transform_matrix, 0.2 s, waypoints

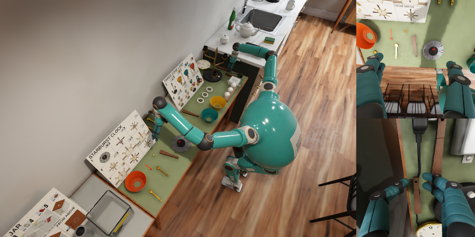R 491 -570 42, 0 1 -100, 0 100 1, 28, tips 0 -23 146, 12 22 146, -12 22 146. L 519 480 292, 0 0 -100, 0 -100 0, 126, tips 0 75 145, 12 -74 147, -12 -74 147. Base. Camera 70 1000 1298, 33 -51 -80, -84 -54 0
right matrix: -1.000 0.002 0.003 0.491 0.002 1.000 0.009 -0.570 -0.003 0.009 -1.000 0.042; gripper: 0.028; thumb: 0.000 -0.023 0.146; index: 0.012 0.022 0.146; middle: -0.012 0.022 0.146
left matrix: 1.000 0.001 0.001 0.519 0.001 -1.000 0.000 0.480 0.001 0.000 -1.000 0.292; gripper: 0.126; thumb: 0.000 0.075 0.145; index: 0.012 -0.074 0.147; middle: -0.012 -0.074 0.147
base: 0.000 0.000 0.000

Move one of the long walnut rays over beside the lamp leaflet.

right matrix: -1.000 0.000 0.000 0.495 0.000 1.000 0.001 -0.569 0.000 0.001 -1.000 0.039; thumb: 0.000 -0.024 0.146; index: 0.012 0.022 0.147; middle: -0.012 0.022 0.147
left matrix: 1.000 0.001 0.000 0.518 0.001 -1.000 -0.001 0.480 0.000 0.001 -1.000 0.291
